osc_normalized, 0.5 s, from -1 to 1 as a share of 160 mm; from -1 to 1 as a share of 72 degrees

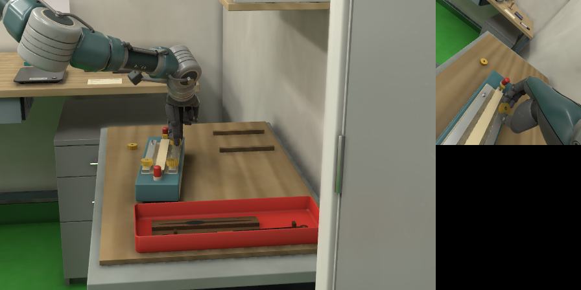R 495 -150 82, 0 -1 -100, 6 100 -1, 16, tips 13 31 124, 24 63 125, 6 61 124, -9 41 57, -21 41 53. Base. Camera 414 -1785 623, 10 94 -32, 99 -11 0

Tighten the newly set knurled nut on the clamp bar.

[-0.001, -0.006, 0.001, -0.007, -0.001, -0.496, 0.97, 0.007, 0.000, 0.000, 0.000, 0.000, 0.000, 0.000, 0.000, 0.000, -0.006, 0.005, -0.002, -0.002, 0.005, -0.011, 0.000, 0.000, 0.000]
